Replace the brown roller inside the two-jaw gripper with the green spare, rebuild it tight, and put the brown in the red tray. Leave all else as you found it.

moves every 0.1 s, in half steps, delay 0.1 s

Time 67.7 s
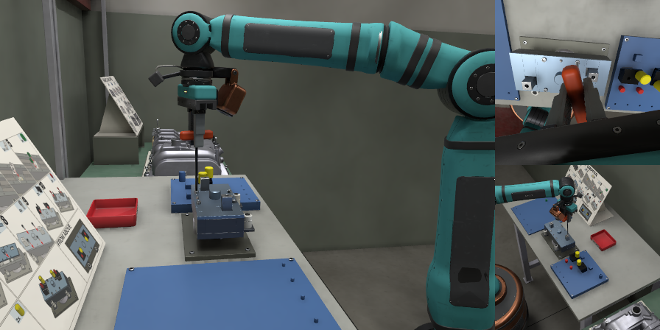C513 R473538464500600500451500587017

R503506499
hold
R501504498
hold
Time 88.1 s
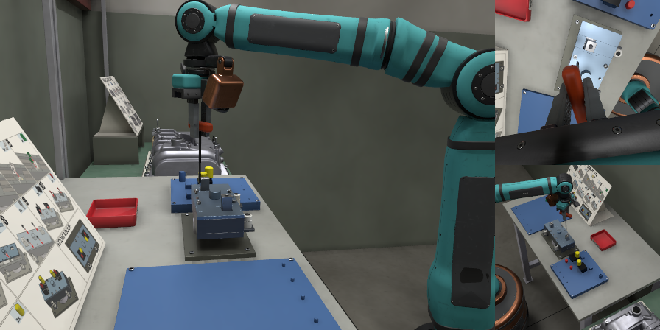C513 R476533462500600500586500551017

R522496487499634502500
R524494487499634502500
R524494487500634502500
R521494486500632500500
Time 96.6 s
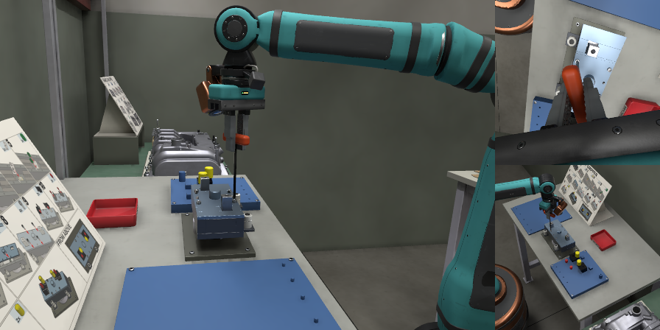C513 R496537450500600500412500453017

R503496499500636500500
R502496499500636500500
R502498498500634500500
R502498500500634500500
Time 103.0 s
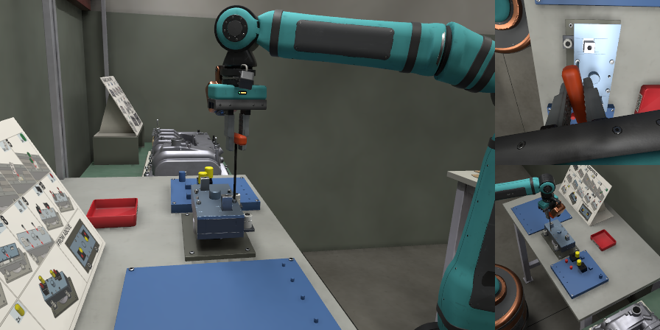C513 R496537450500600500401500486017

R502498499502636500500
R502498498500636500500
R502498500500634500500
R500498500500626500500
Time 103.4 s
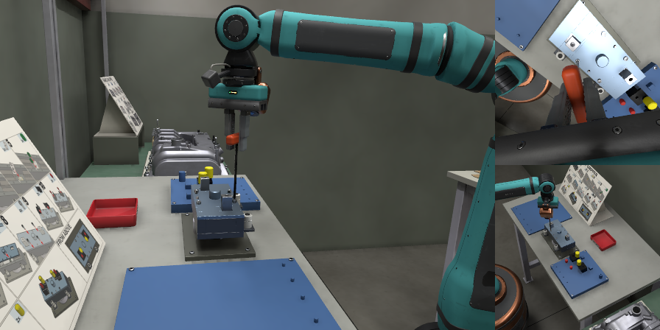C513 R496537450500600500417500556017

R502500499500588500500
R503502500
R503506500498512499500
R502506501
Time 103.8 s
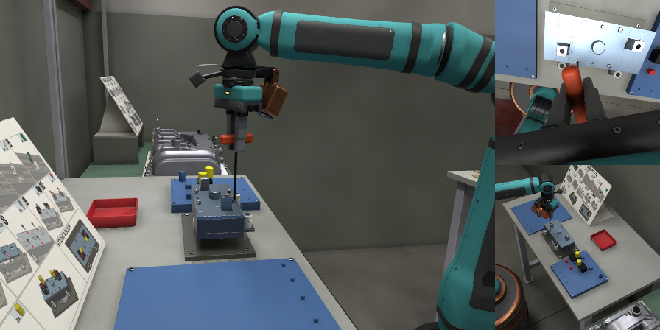C513 R496538450500600500444500583017

hold
hold
hold
R503498499502456501500
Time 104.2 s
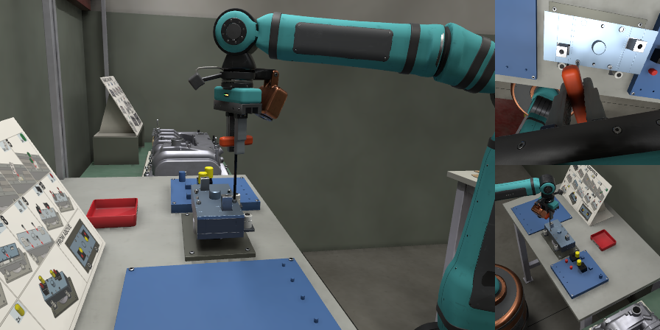C513 R496538450500600500445500583017

R503498499502410501500
R503498500502374501500
R503498500500366500500
R503498501500366500500
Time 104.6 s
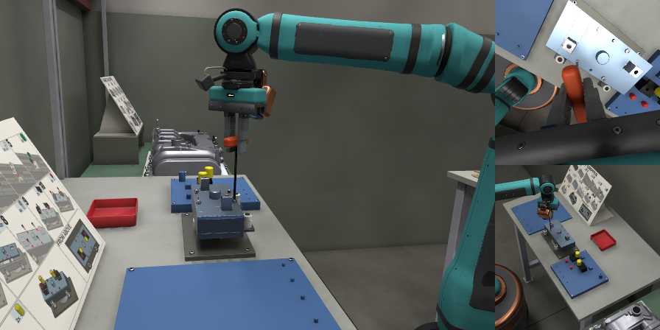C513 R496538450500600500406500534017

R503498501500366500500
R502498500500366500500
R502498500500366500500
R502498501500366500500
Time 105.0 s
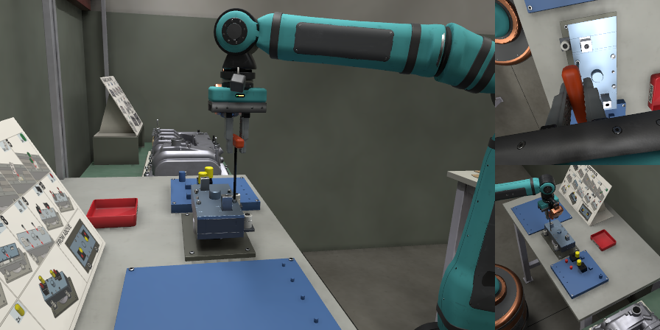C513 R496538450500600500411500454017

R503498499500366500500
R503498500500366500500
R503498500500366500500
R503498501500366500500
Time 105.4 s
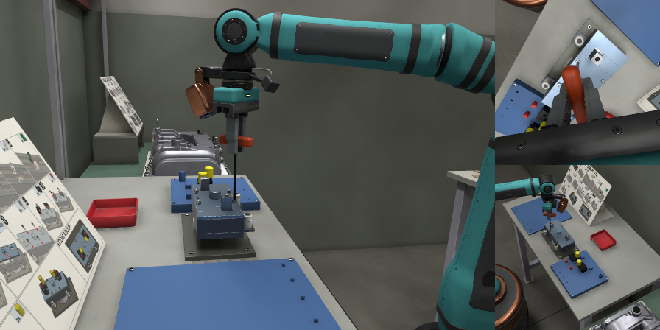C513 R496538450500600500473500404017

R502498499500366500500
R502498500500364500500
R502498500500364498500
R502498501501366498500
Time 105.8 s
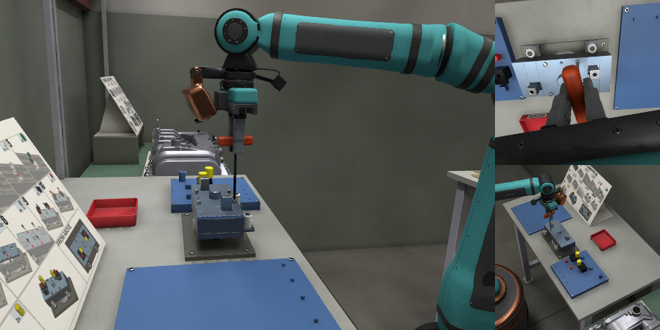C513 R496538450500600500562500421017

R503498499501366498500
R503498500500366500500
R503498501500366500500
R503498501500366500500
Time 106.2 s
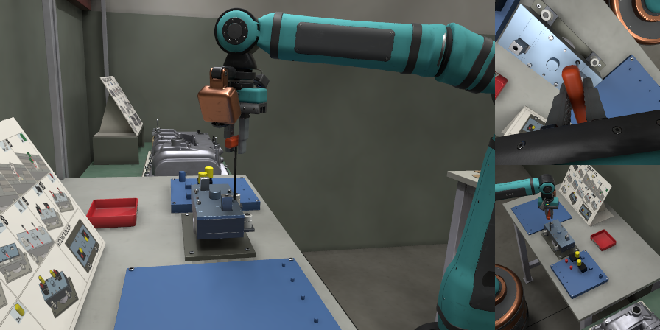C513 R496538450499600500598501482017

R502498500502366498500
R502498500502366498500
R502498500502366499500
R502498501500366500500
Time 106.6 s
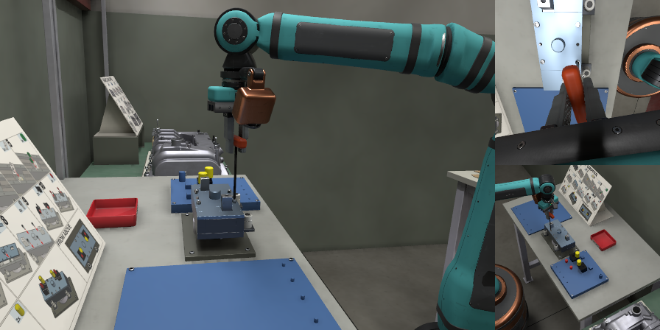C513 R496538450500600500574500568017

R503498500500372500500
R503492500501412499500
R502488499503462501500
R502486499502534499500
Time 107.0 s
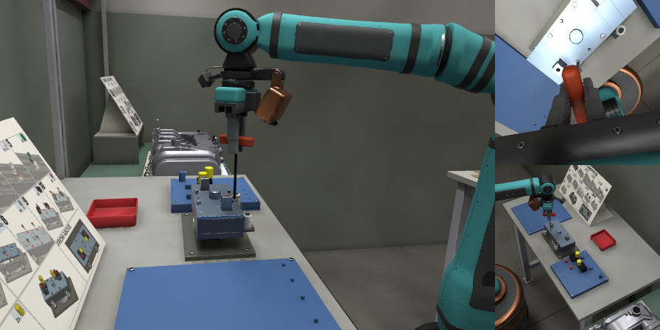C513 R496537450500600500535500594017

R502490499500588500500
R502496499500622500500
R503498501498632501500
R503498500499634501500
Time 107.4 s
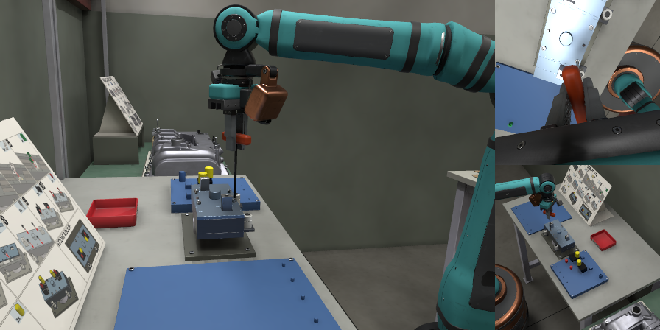C513 R496537450500600500588500548017

R502498501499634502500
R502498501500634500500
R502498500500634500500
R502496500500634500500
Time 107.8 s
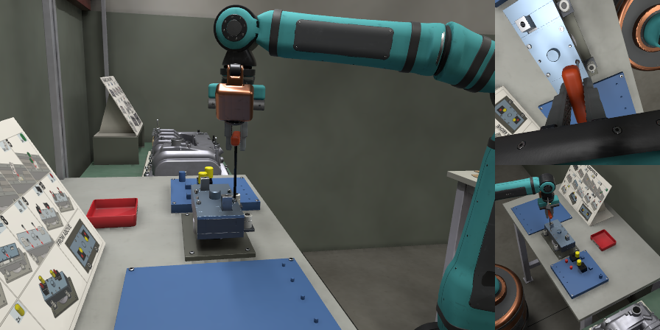C513 R496537450500600500598500478017

R502496500500634502500
R502496499501634502500
R502498499501634502500
R503498500500634500500
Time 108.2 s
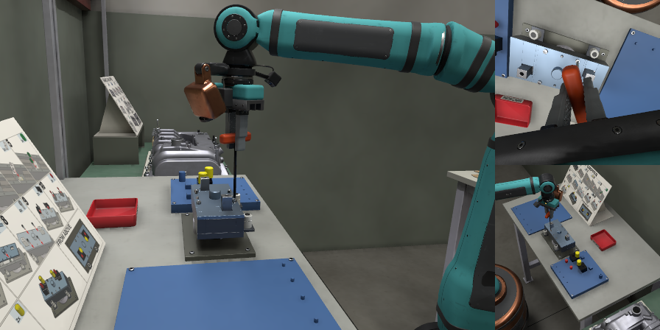C513 R496537450500600500541500409017

R503498499500634500500
R502498501500634500500
R502498500500634500500
R502498500500634500500
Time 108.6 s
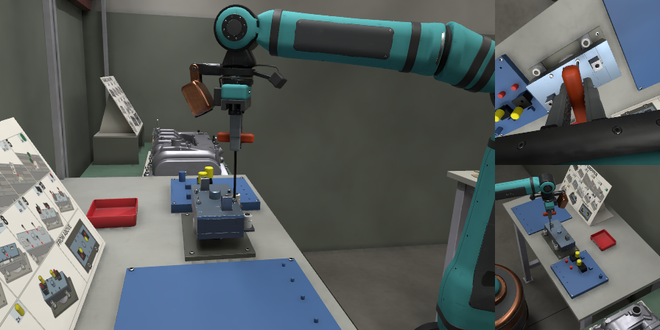C513 R496537450500600500470500405017

R504498499500634500500
R503498498501634502500
R503498500501634502500
R503498500500634500500
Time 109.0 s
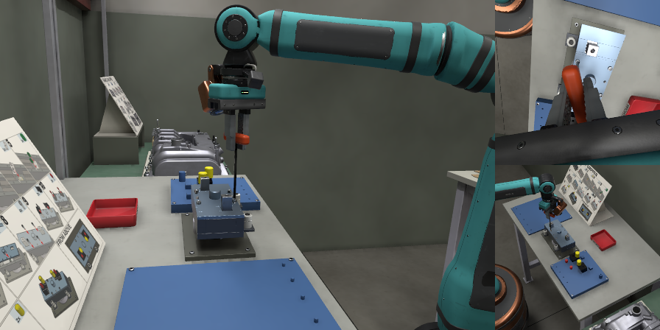C513 R496537450499600500410499457017

R502498501500634500500
R502498499500634498500
R502496498500634500500
R502496498500634500500
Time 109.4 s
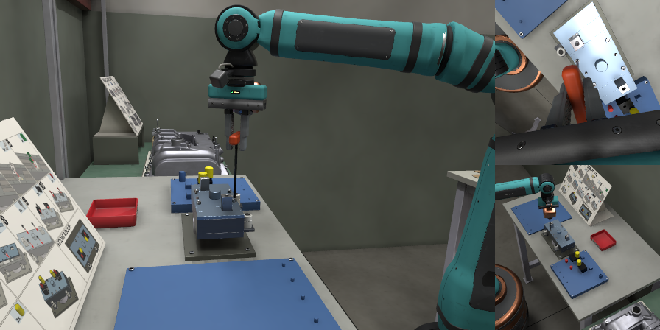C513 R496537450500600500407500537017

R502498499500628500500
R503500501499590498500
R501504501
R502506501
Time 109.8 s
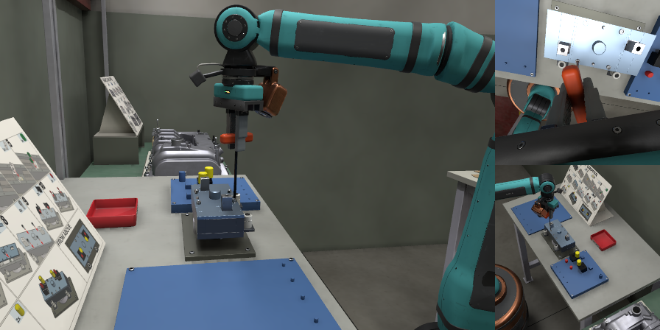C513 R496537450500600500444500583017

R501506498
R503504499
R503502499502502501500
hold
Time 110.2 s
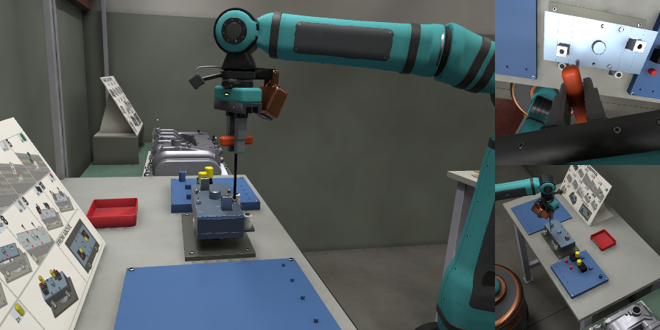C513 R496538450500600500445500583017

hold
R502498501500500500500
R502498501500492500500
R502498501500454500500
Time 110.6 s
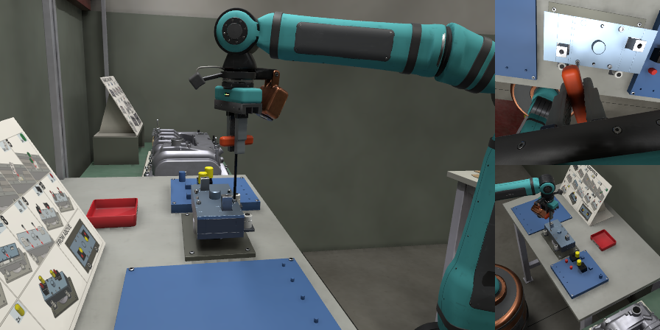C513 R496538450500600500444500583017

R503498499500410500500
R503498500502378501500
R501498499501368501500
R502498499500366500500
